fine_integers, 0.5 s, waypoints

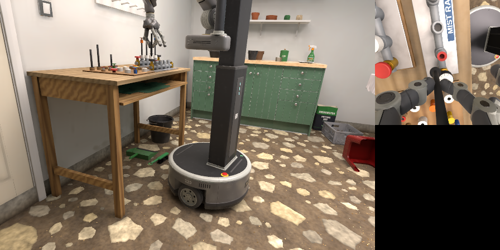R 503 50 1022, -7 1 -100, -100 0 7, 5, tips 0 -16 174, 30 94 176, 0 13 177, -30 102 174. Base. Camera -606 1357 999, 48 -81 -32, -85 -52 5
50302,4989,102205,21910,-21861,-874,520,0,-1571,17441,3034,9404,17598,0,1279,17672,-3034,10164,17417,0,0,0

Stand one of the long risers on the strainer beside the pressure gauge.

48483,2555,101753,21815,-21798,-859,0,0,407,16543,3034,9415,17588,0,-1721,16071,-3034,10838,16969,16,0,0
